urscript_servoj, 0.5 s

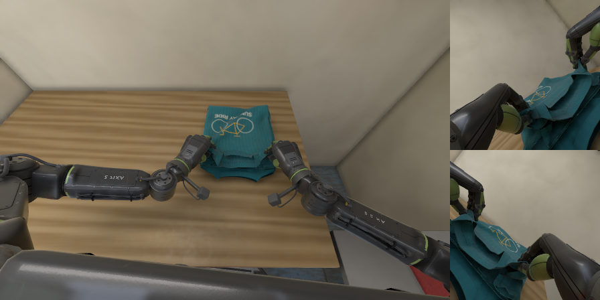R joints 21 50 -60 121 -31 -38 79, 463 -105 109, 59 26 -77, 71 30 64, 0, tips 15 40 125, 22 51 126, 2 49 126, -13 47 122, -28 49 109. L joints 53 50 -99 121 -38 -55 103, 464 92 105, 59 -25 -77, -71 29 -64, 1, tips 15 -36 124, 22 -54 126, 4 -52 127, -12 -47 122, -27 -49 109. Torso joints 466. Base. Head 6 54. Camera 95 7 625, 58 6 -81, 10 -100 0
servoj([0.3643, 0.8684, -1.0423, 2.1200, -0.5414, -0.6700, 1.3755]) # right
rq_move(255) # right
set_thumb([0.015, 0.040, 0.125]) # right
set_index([0.022, 0.051, 0.126]) # right
set_middle([0.002, 0.049, 0.126]) # right
set_ring([-0.013, 0.047, 0.122]) # right
set_little([-0.028, 0.049, 0.109]) # right
servoj([0.9210, 0.8803, -1.7265, 2.1073, -0.6625, -0.9534, 1.7972]) # left
rq_move(251) # left
set_thumb([0.015, -0.036, 0.124]) # left
set_index([0.022, -0.054, 0.126]) # left
set_middle([0.004, -0.052, 0.127]) # left
set_ring([-0.012, -0.047, 0.122]) # left
set_little([-0.027, -0.049, 0.109]) # left
set_torso([0.466])
set_base([0.000, 0.000, 0.0000])
set_head([0.0981, 0.9501])

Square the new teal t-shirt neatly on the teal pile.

servoj([0.3122, 0.8786, -1.0200, 2.1221, -0.6149, -0.6348, 1.4204]) # right
rq_move(253) # right
set_thumb([0.021, 0.084, 0.097]) # right
set_index([0.018, 0.024, 0.112]) # right
set_middle([0.006, 0.034, 0.118]) # right
set_ring([-0.013, 0.048, 0.122]) # right
servoj([0.9169, 0.8767, -1.7497, 2.0968, -0.7070, -0.9646, 1.8291]) # left
rq_move(255) # left
set_thumb([0.021, -0.080, 0.099]) # left
set_index([0.018, -0.026, 0.112]) # left
set_middle([0.005, -0.035, 0.118]) # left
set_ring([-0.012, -0.048, 0.121]) # left
set_base([0.000, 0.000, -0.0001])
